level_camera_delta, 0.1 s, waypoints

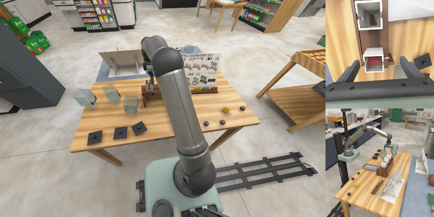R -81 490 642, 1 100 1, 20 0 -98, 94. Base. Camera 741, 0 80 60, 100 0 0

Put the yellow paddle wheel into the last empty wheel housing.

R640493473500487500503
